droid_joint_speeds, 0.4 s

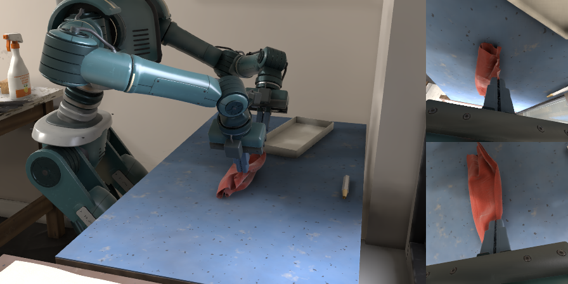R joints 96 77 -112 106 -65 57 -63, 418 -300 70, 9 50 -86, 99 -17 0, 1. L joints 61 9 -65 85 77 -76 -33, 446 -111 79, -8 -55 -83, 99 -14 0, 2. Torso joints 317. Base. Camera 502 -1341 475, -13 94 -32, 99 15 1

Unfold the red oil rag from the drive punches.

[0.09, 0.34, 0.09, 0.42, -0.09, 0.13, 0.18, 1.00, -0.03, 0.13, 0.00, 0.50, -0.06, -0.09, 0.39, 1.00, 0.000, 0.000, 0.000, 0.000]
